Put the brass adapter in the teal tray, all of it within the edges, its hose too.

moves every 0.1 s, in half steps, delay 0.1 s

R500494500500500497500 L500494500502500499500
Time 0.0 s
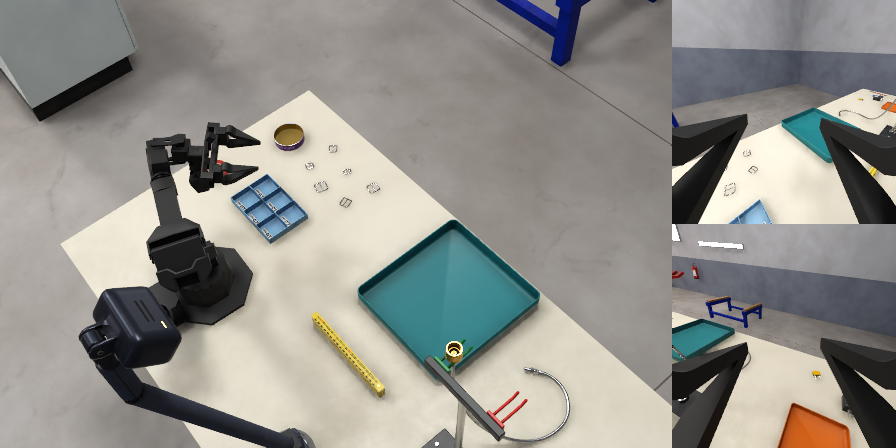C554 R566794311549518585587485453066 L428793513599508507506503400066

L504492502501504502500
L512488503497510507500
L527482507494520512500
L543476511491530519500
L559472510490536524500
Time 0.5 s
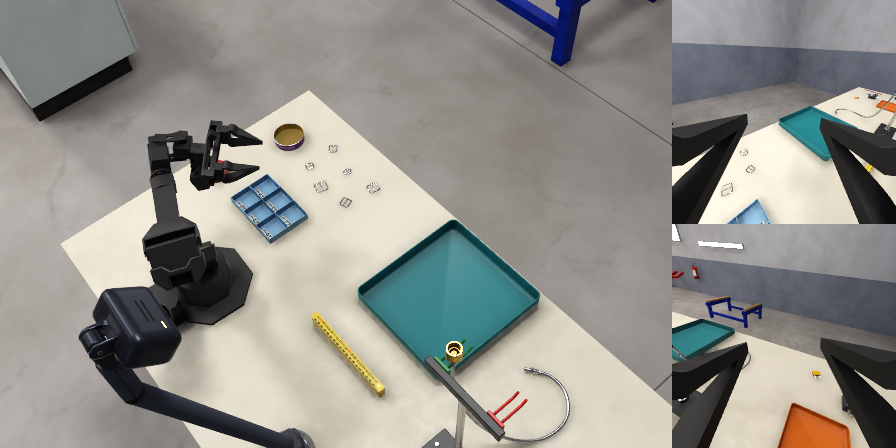C554 R566794311549518585587485453066 L429793513599510502502501400066

L572472508493540527500
L588474503495540528500
L606476500498542528500
L622474491503540528500
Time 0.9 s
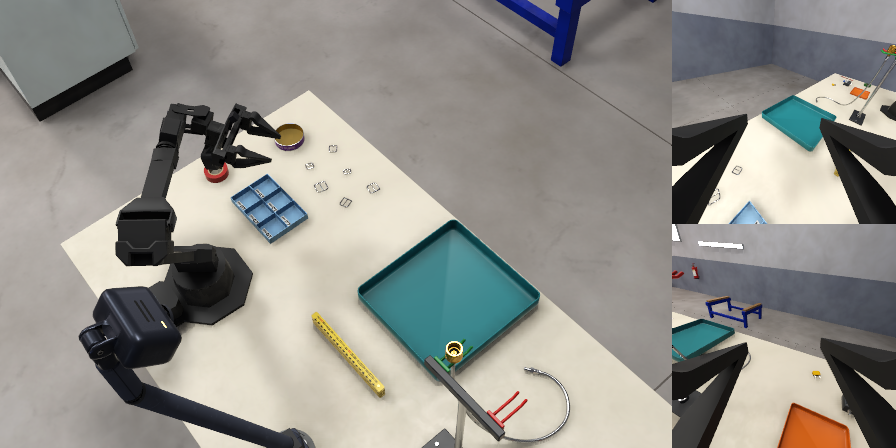C554 R566794311549518585587485453066 L440790514595523480481492402066

L632472479507540524500
L638472463510538520500
L638474448510536515500
L634476436511532512500
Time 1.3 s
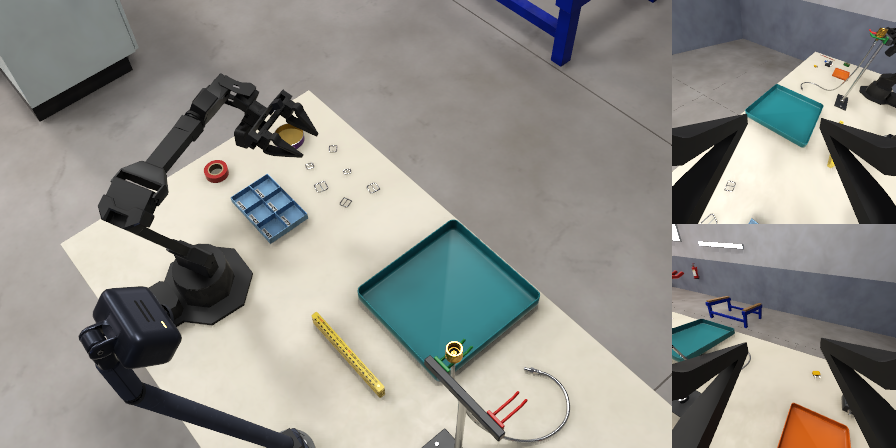C554 R566794311549518585587485453066 L460787510583537459461488409066

L628474425513528508500
L620474414512526503500
L614472401511526502500
L607472391510524500500
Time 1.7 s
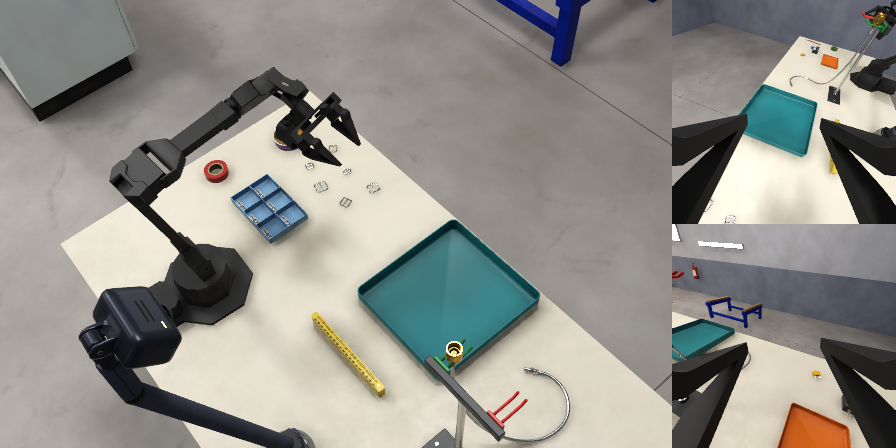C554 R566794311549518585587485453066 L480785499572545448447488416066

L602472385510522497500
L595472378508522494500
L587474374507520493500
L573474369507520493500
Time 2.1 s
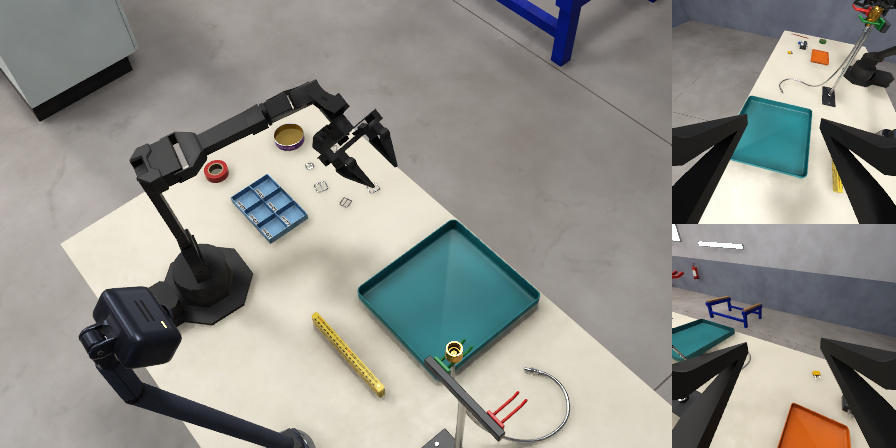C554 R566794311549518585587485453066 L497783481564549441436491424066

L564476366506518491500
L554474363503518490500
L547472360503518490480
L540470356500518490500
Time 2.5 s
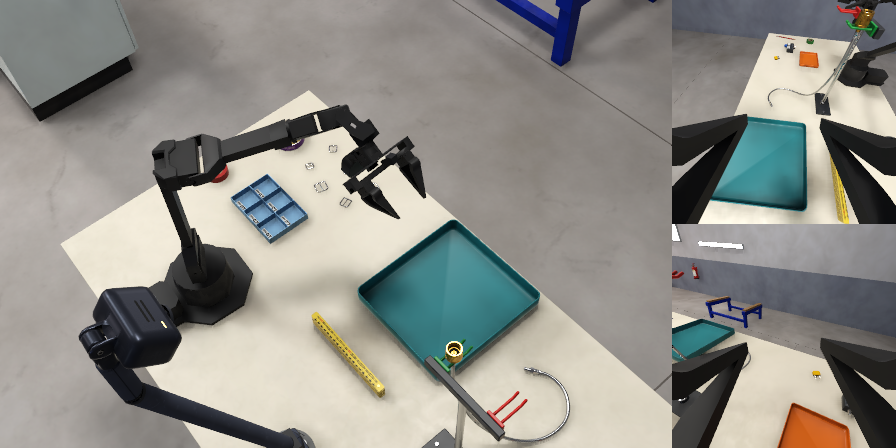C554 R566794311549518585587485453066 L508782460558549435428494431066

L532472352500518490500
L524474348499516488500
L518474347499516488500
L514472347498516487500
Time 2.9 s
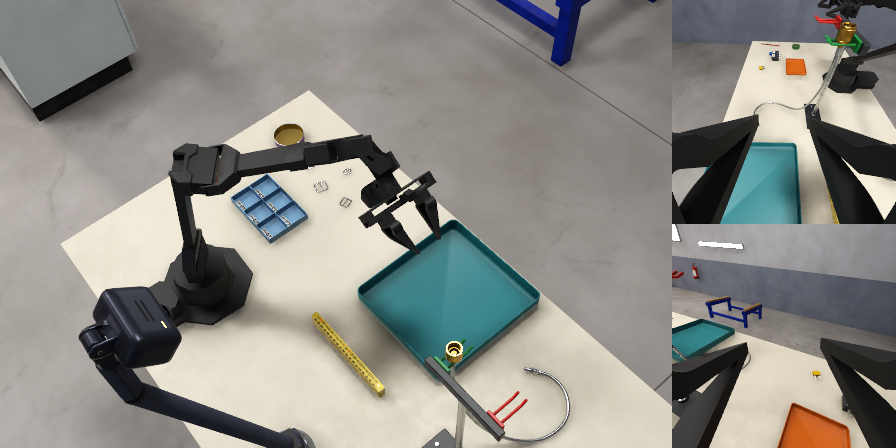C554 R566794311549518585587485453066 L514781437552548430421496438046

L508472349496516488500
L501474354496514488500
L493476360495514489500
L491478381
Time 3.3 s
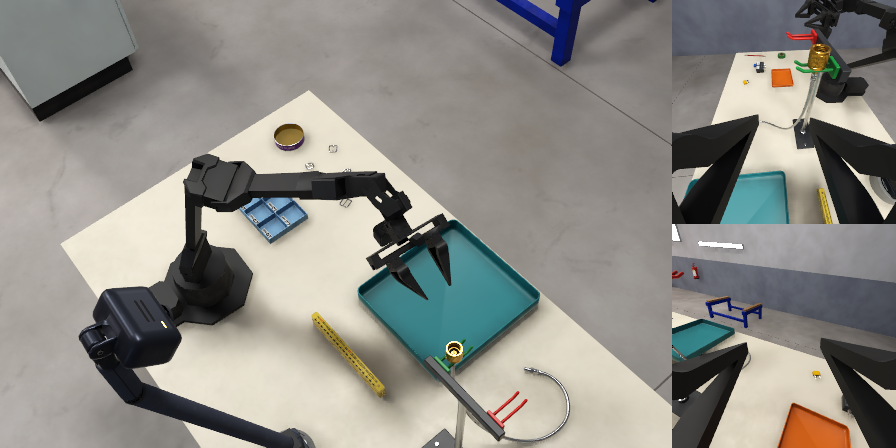C554 R566794311549518585587485453066 L515780412548546425416498446046

L495482410496508491500
L498482445
L501482474
hold
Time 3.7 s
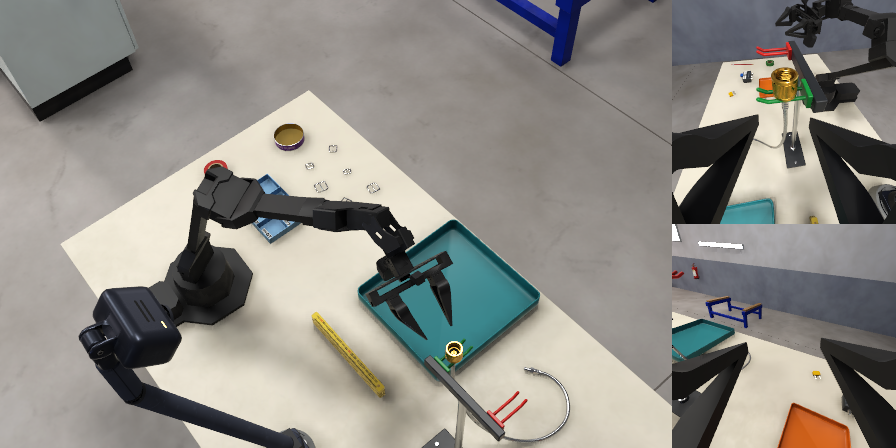C554 R566794311549518585587485453066 L514781396544544422413500451046

hold
L500476497
L504474492495500496500
L507472483494500495500
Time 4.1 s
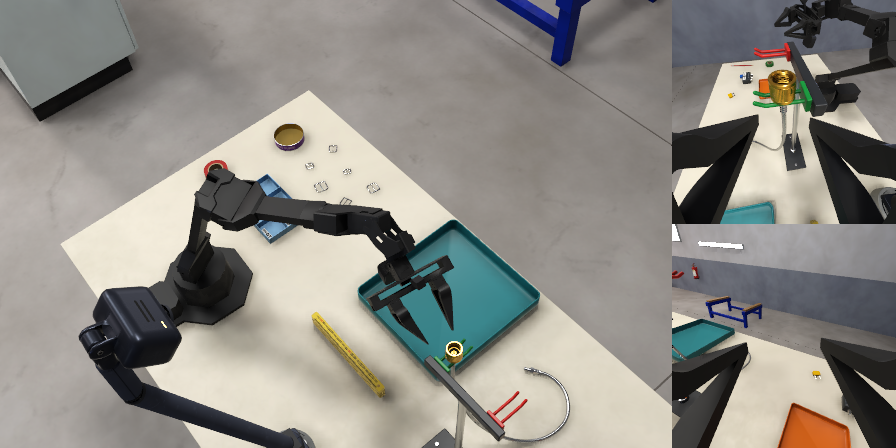C554 R566794311549518585587485453066 L515781395545544422413500450046

L516472467493500493500
L521468453491500491500
L525466445490500490500
L523462446490500490500
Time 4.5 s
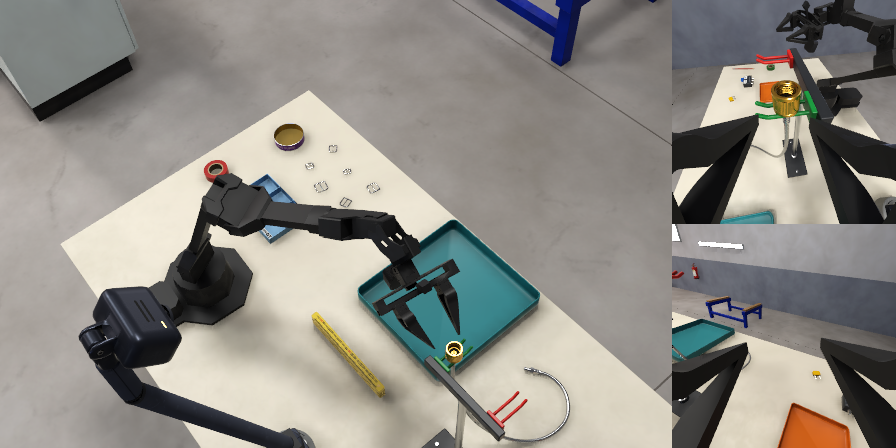C554 R566794311549518585587485453066 L517780391545542421413500450046

L519464457491500491500
L510466466493502493496
L502472479
L499474491497500495460
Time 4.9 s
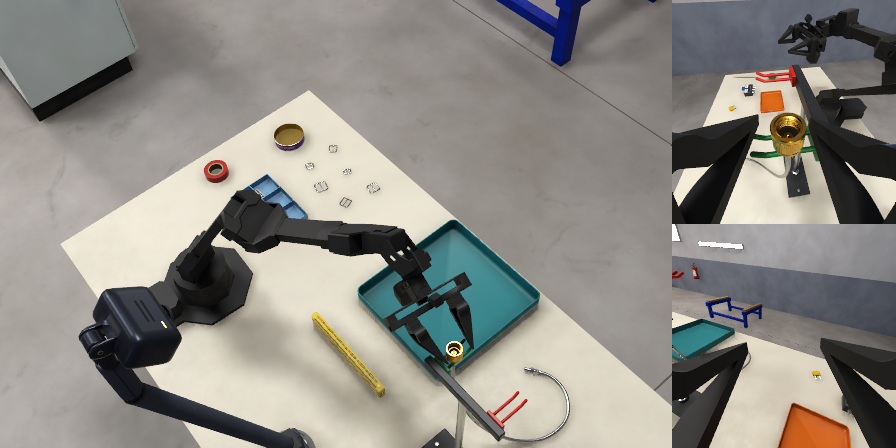C554 R566794311549518585587485453066 L522778384546538420414500450044

L496474498497500495460
L494474499497500495467
hold
hold
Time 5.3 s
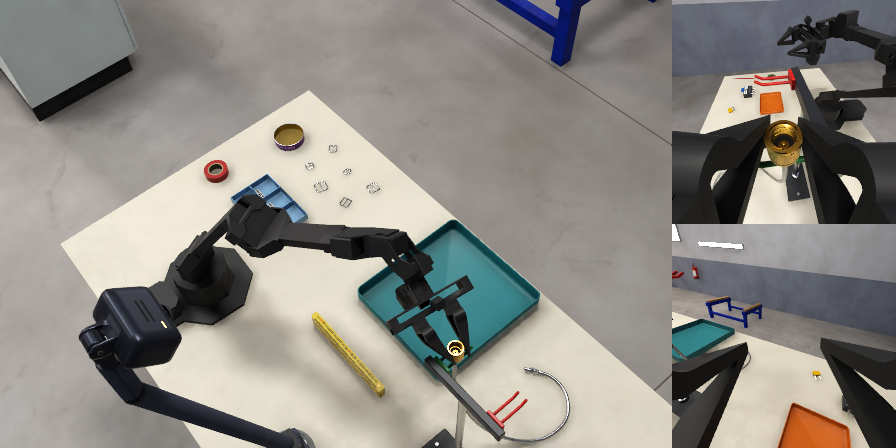C554 R566794311549518585587485453066 L522778383546538420413500450024

hold
L497462502491500491500
L502448506486500488500
L512424516479498481500
L523406528476496473500
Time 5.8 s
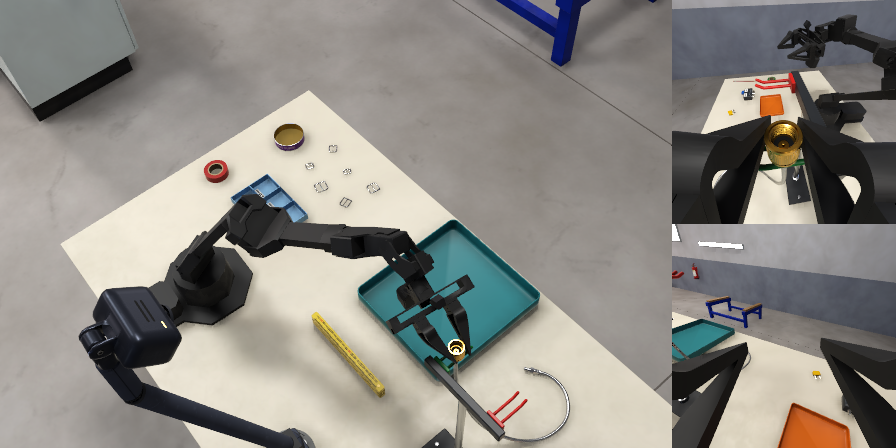C554 R566794311549518585587485453066 L523777383547535419413500450024

L532400541479492461500
L541406550488490452500
L540412552494486450500
L536410550497484448500
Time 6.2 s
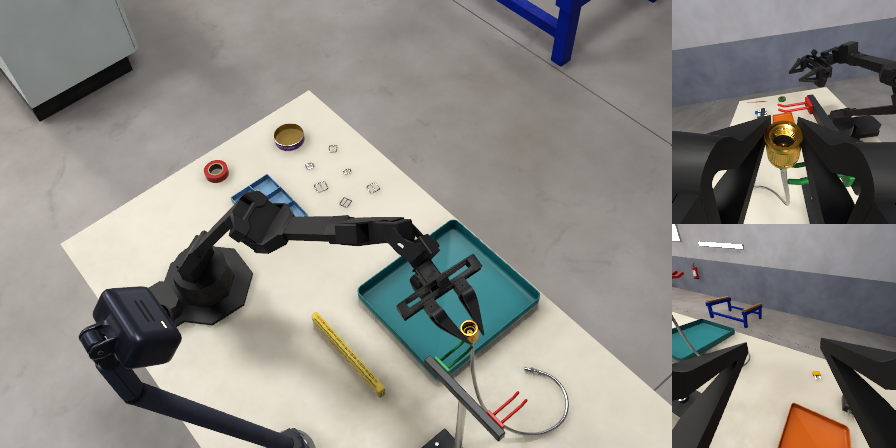C554 R566794311549518585587485453066 L529767389554520418416512447024

L522402538496484449500
L507392524494484447500
L488382514494484447500
L466370504494482447500
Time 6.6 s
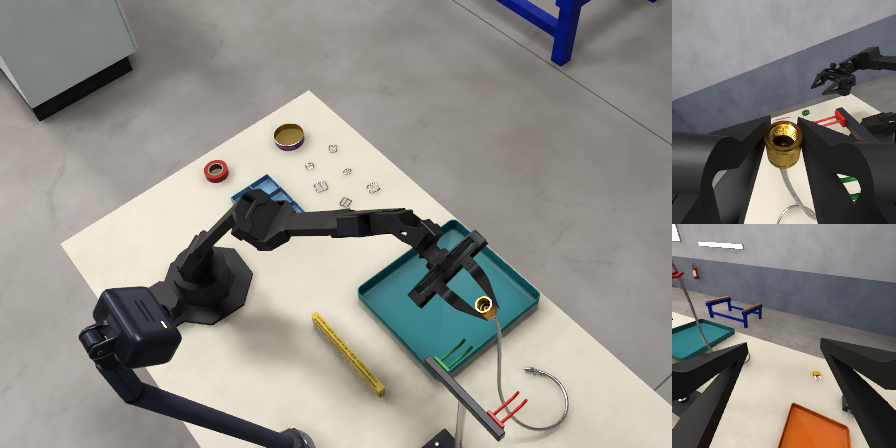C554 R566794311549518585587485453066 L535758394564506424426532440024

L443354496494482447500
L423336492495482445500
L413330491498482445500
L412336497500480446500
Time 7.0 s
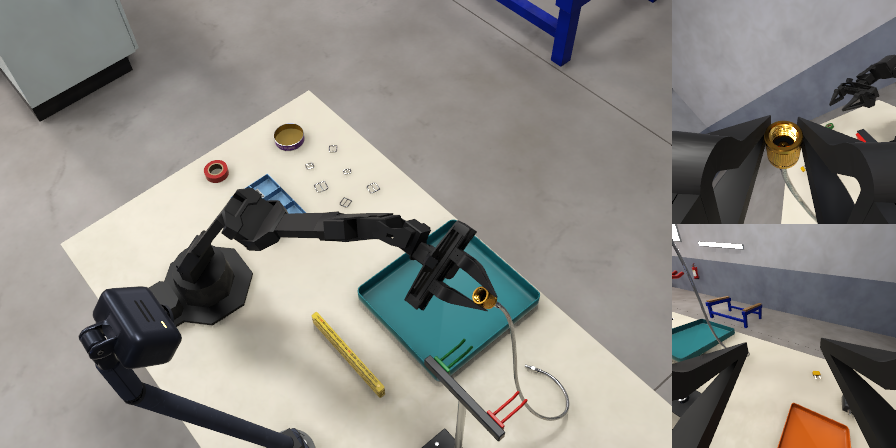C554 R566794311549518585587485453066 L531745392571490430442548434024

L411342510504478448500
L408336522506476447500
L405332539509474447500
L407336552512474447500
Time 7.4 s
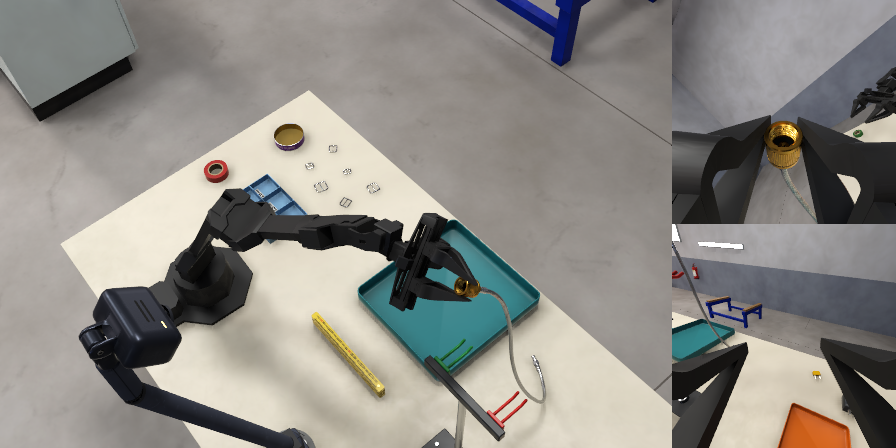C554 R566794311549518585587485453066 L524731390575478437462563432024

L413342565514474448500
L418348574515474450500
L420354584517472451500
L422364593519470454500
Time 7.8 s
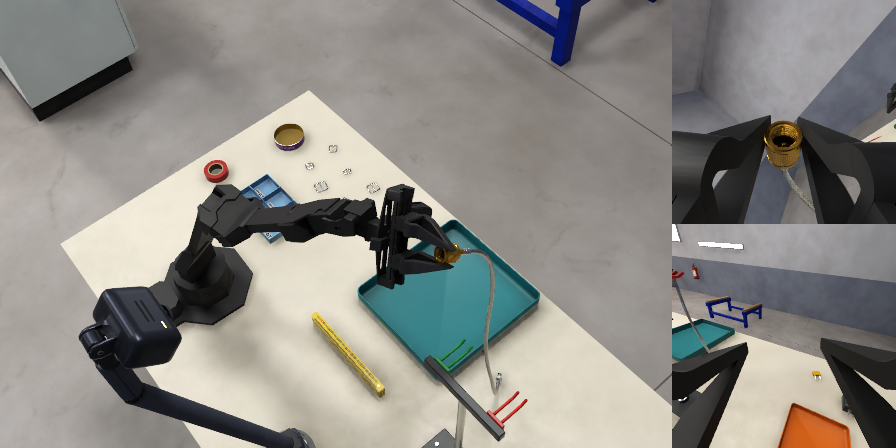C554 R566794312549518585587485453066 L516717395577469444485576437024

L424382611522466459500
L429406624524464465500
L440456626526466479500
L450506619529468492500
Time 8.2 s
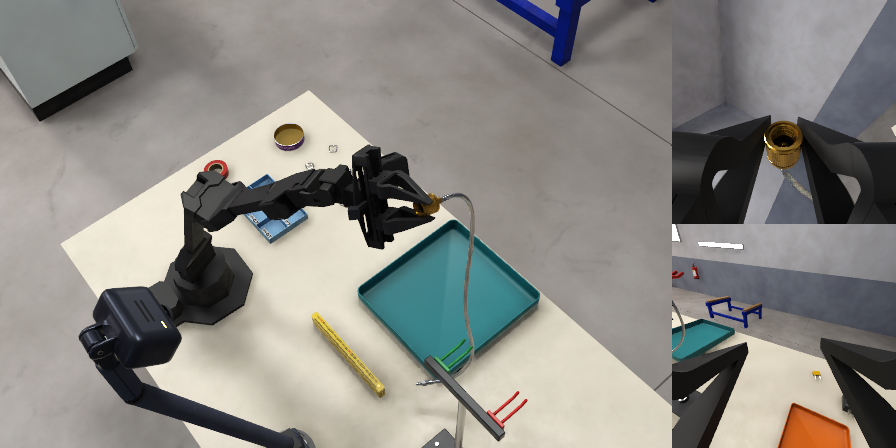C554 R566794311549518585587485453066 L510706408580463452508585448024

L460552605531474505500
L464578590529480513500
L470592575528484519500
L476596566524486523500
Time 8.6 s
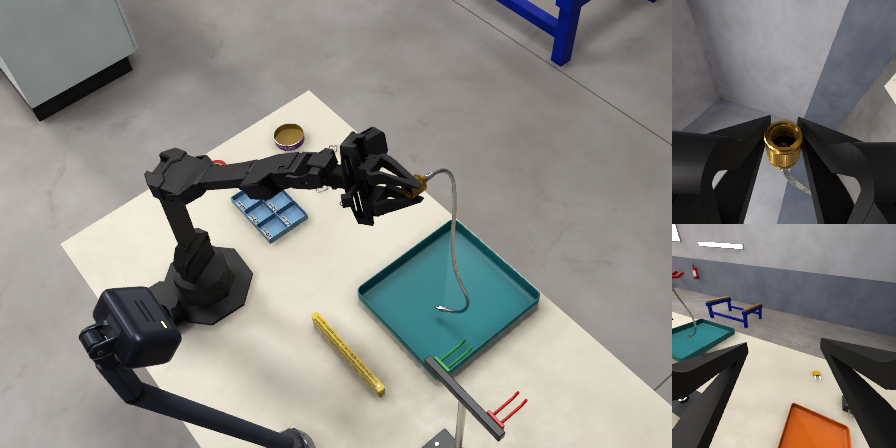C554 R566794311549518585587485453066 L508718423588477458508594465024

L479596557519490523500
L480588551517492520500
L480566541513494515500
L480540534508496511500
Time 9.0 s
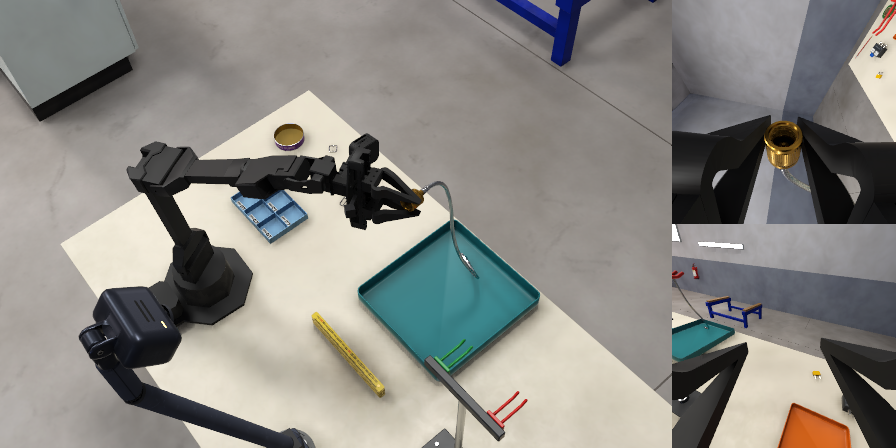C554 R566794312549518585587485453066 L508738430592497461493597476024

L479510522
hold
hold
L478468511
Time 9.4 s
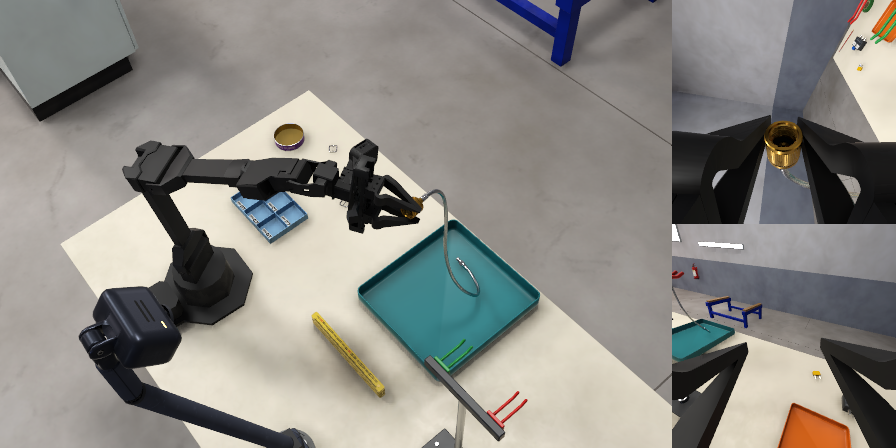C554 R566794312549518585587485453066 L508746432592504462487597479024

hold
hold
hold
hold
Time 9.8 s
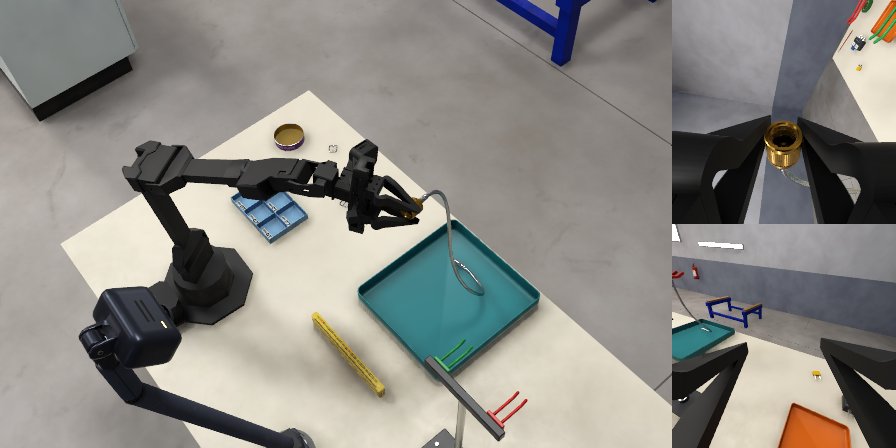C554 R566794312549518585587485453066 L508746432592505462487597479024

hold
hold
hold
hold
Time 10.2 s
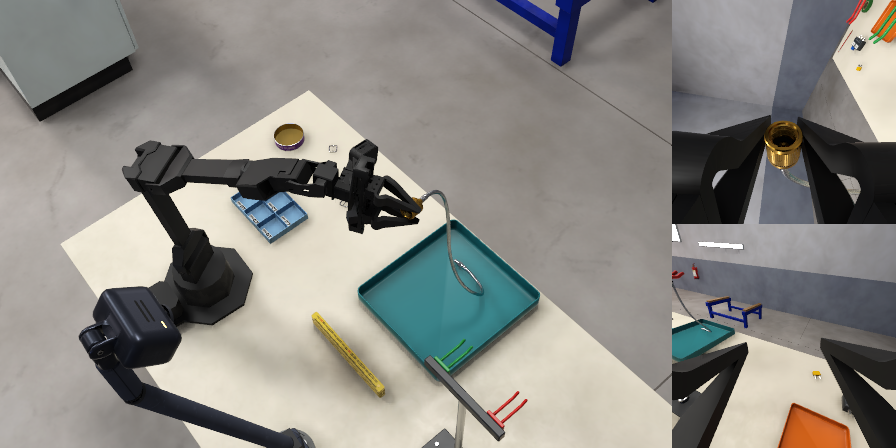C554 R566794312549518585587485453066 L508746432592505462487597479024

L481478511504498495500
L484496512510498500500
L488526511517500510500
L493554510524500517500
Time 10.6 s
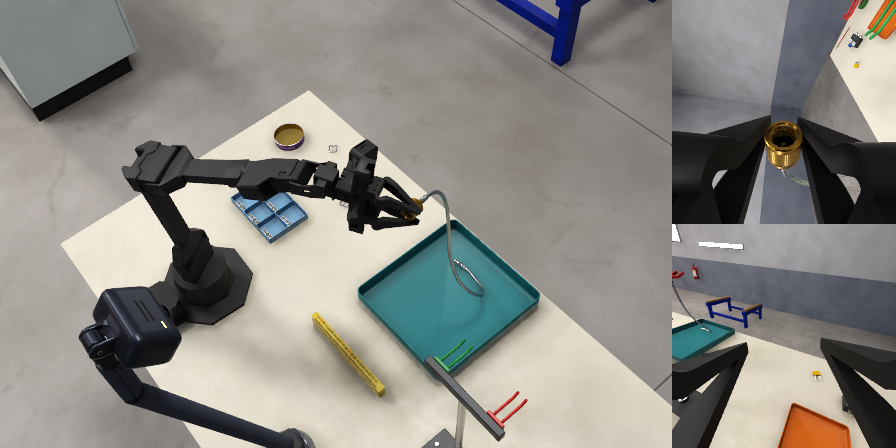C554 R566794312549518585587485453066 L508748432592508463485597482024

L499578508529502523500
L504596509534502527500
L513614508537504530500
L520628510537506530500
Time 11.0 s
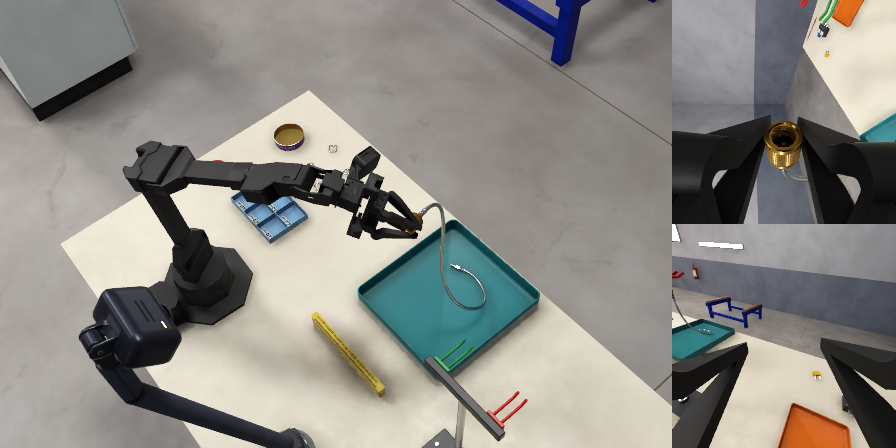C554 R566794312549518585587485453066 L508762433589527464470596497024

L523634511537506530500
L522634514535508529500
L521636509533508528500
L521636509531510527500
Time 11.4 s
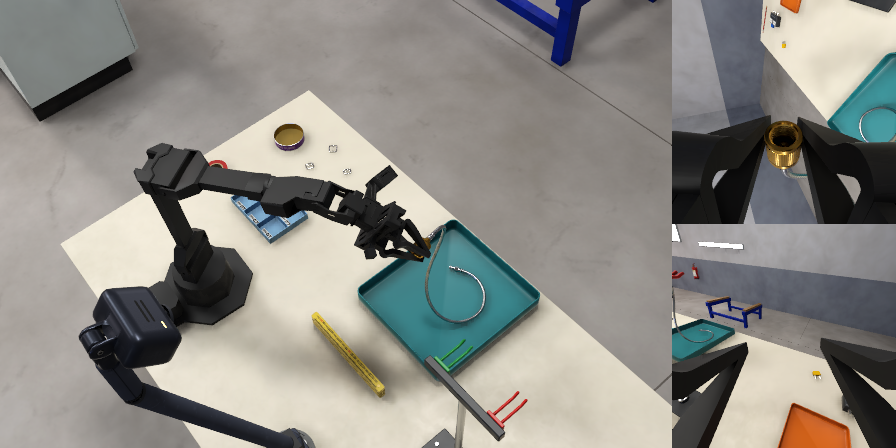C554 R566794312549518585587485453066 L512785434581549468454587517024

L523638508530510525500
L526638509530510525500
L527636510526510523500
L528636512524512520500
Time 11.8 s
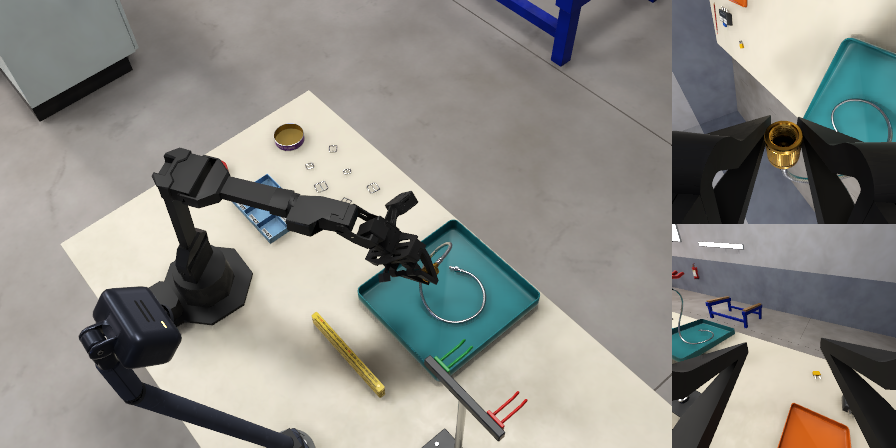C554 R566794312549518585587485453066 L516808434570566474443575534024

L529634516523512515500
L532632517521512512500
L532630514519510509500
L531628509516512506500
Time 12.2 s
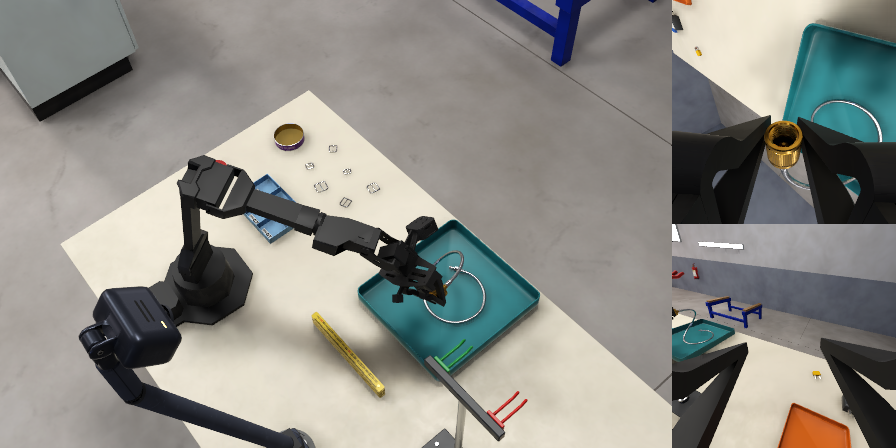C554 R566794312549518585587485453066 L520832436561576478438563547024

L530622511515510504500
L528614512512510503500
L525598514510508500500
L522582514509506499500
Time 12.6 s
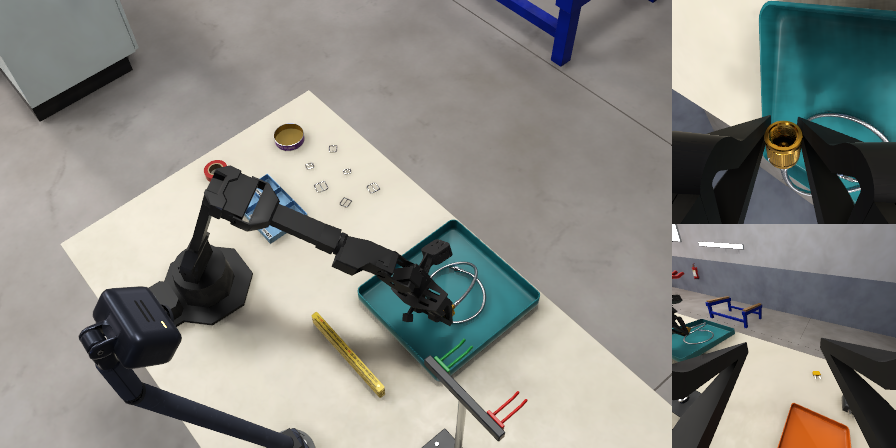C554 R566794312549518585587485453066 L524853437556581481439556556024

L519558509505504497500
L515540507
L511518505
hold
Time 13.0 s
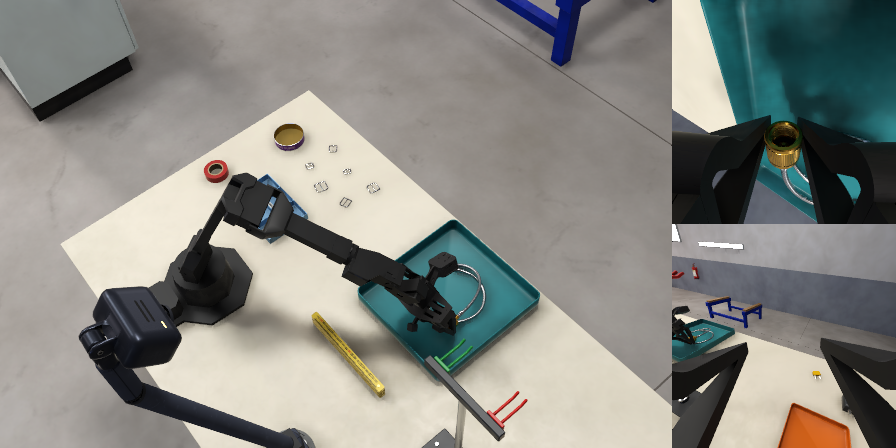C554 R566794312549518585587485453066 L526864439556581482440554559024

L505494504500500497500
hold
hold
hold
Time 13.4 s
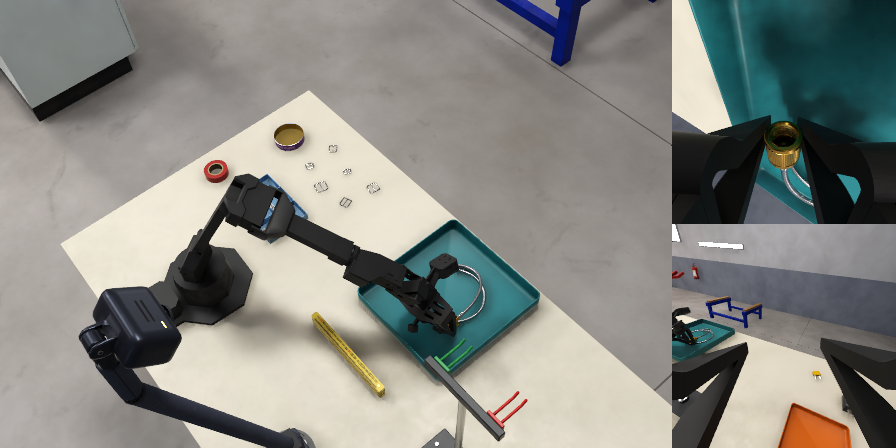C554 R566794312549518585587485453066 L526865439556581483440554559024

L506496501
L506500501500500497513
L506500501
hold
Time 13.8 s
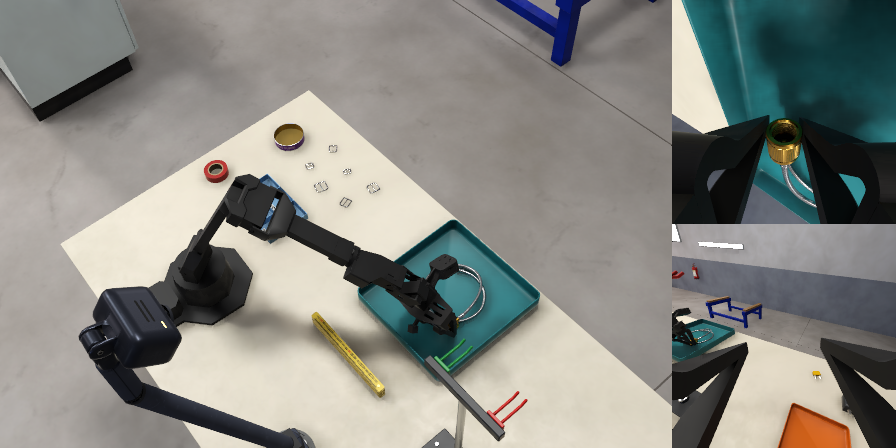C554 R566794312549518585587485453066 L526866439555582483440553560031

hold
L504490502
L500476503
L495456503
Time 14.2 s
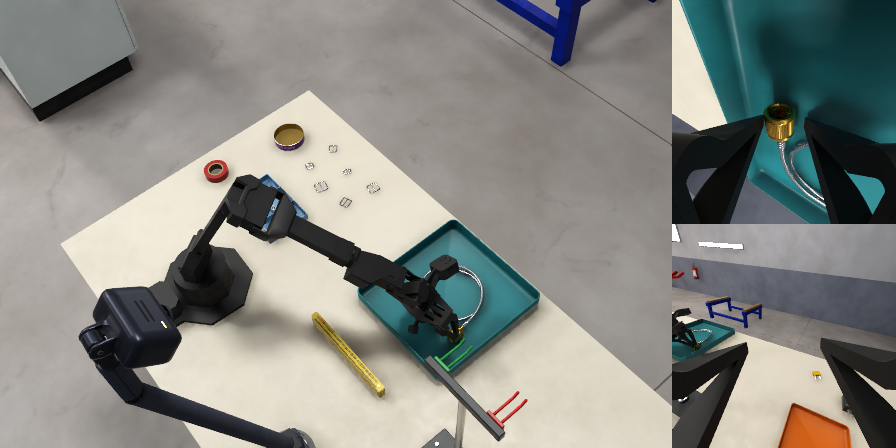C554 R566794312549518585587485453066 L526866439556581483440554560037

L488420504
L483378504498500494529
L482340506
L479324508
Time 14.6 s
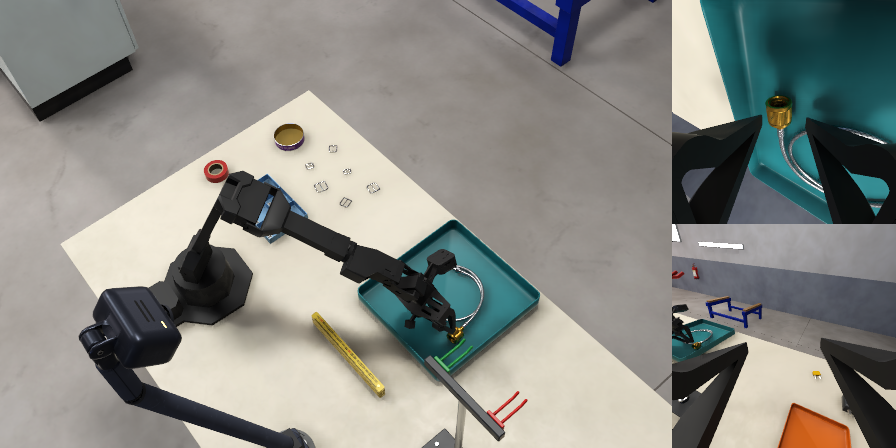C554 R566794312549518585587485453066 L524860440554583483439552560044

L476324507
L480328507
L485348506
L490376503
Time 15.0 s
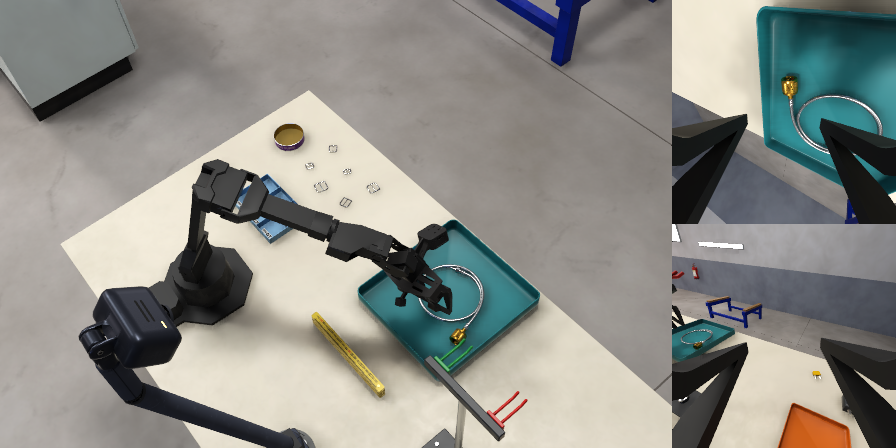C554 R566794312549518585587485453066 L519839441553583483439552560066

L494408502
hold
hold
L504450499
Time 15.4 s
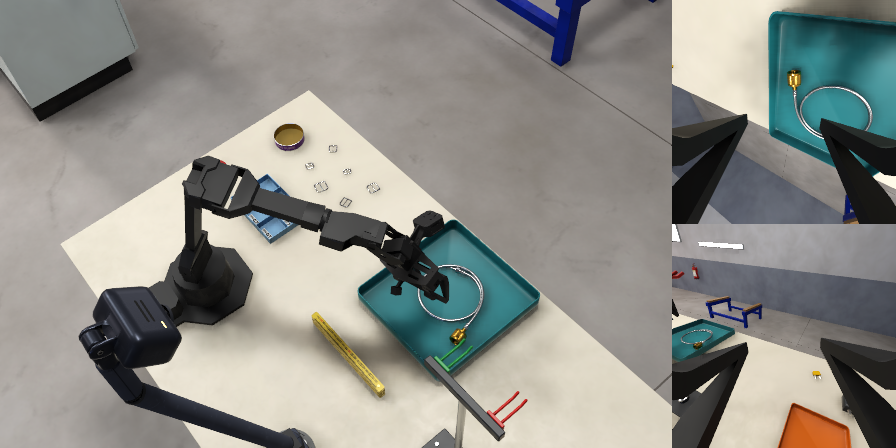C554 R566794312549518585587485453066 L518832441553583483439551560066

hold
hold
hold
hold
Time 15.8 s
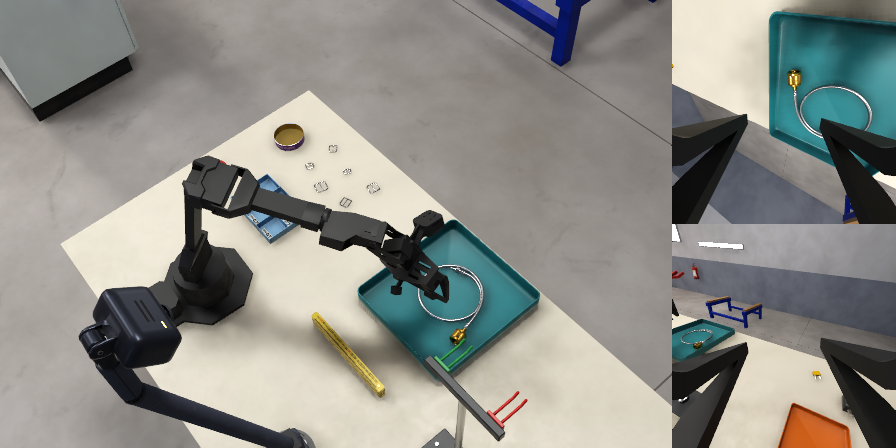C554 R566794312549518585587485453066 L518832441553583483439551560066

hold
hold
hold
hold
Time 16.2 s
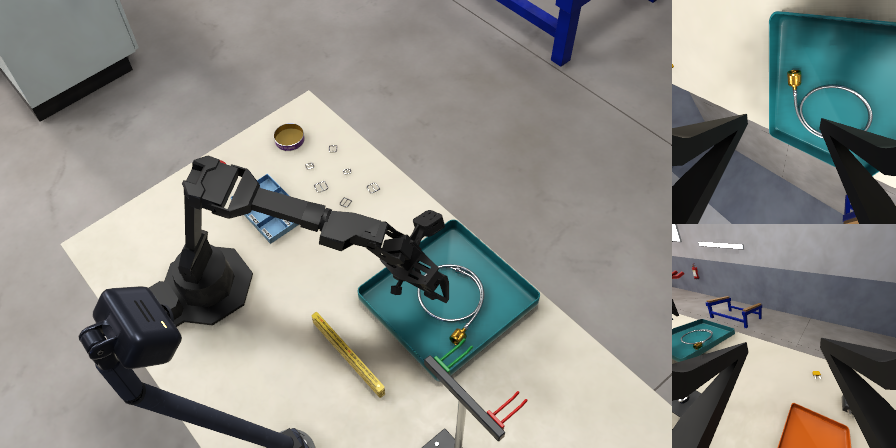C554 R566794312549518585587485453066 L518832441553583483439551560066

hold
hold
hold
hold
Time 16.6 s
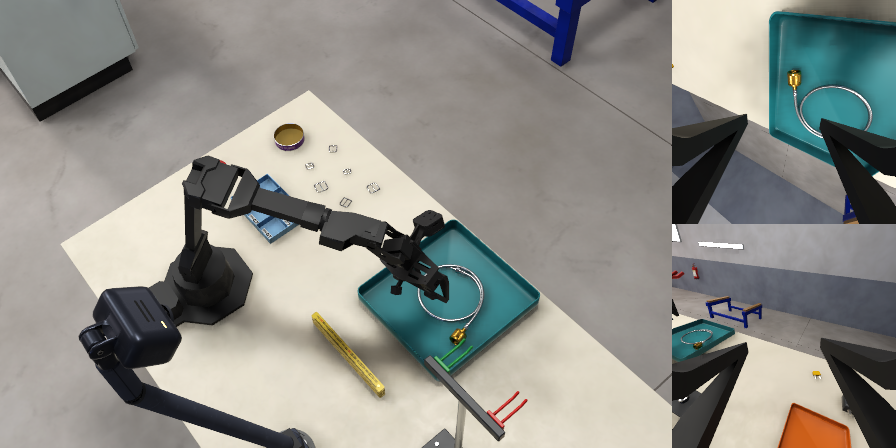C554 R566794312549518585587485453066 L518832441553583483439551560066

done
